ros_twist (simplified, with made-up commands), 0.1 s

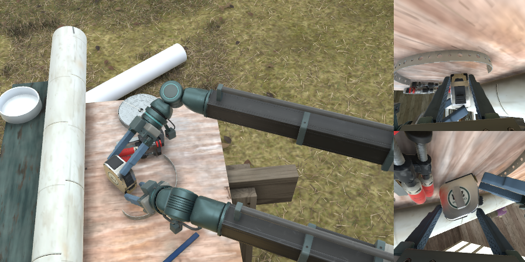R 953 60 69, 35 82 -46, -76 53 38, 76. L 887 98 25, 70 -32 -64, 41 91 -1, 40. Camera 496 651 1070, 23 -59 -77, -93 -36 0

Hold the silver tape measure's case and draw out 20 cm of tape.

right_twist: {linear: {x: 0.000, y: 0.000, z: 0.000}, angular: {x: 0.00, y: 0.00, z: 0.00}}
right_gripper: {position: 0.073}
left_twist: {linear: {x: 0.028, y: -0.015, z: -0.014}, angular: {x: 0.01, y: 0.02, z: 0.00}}
left_gripper: {position: 0.040}
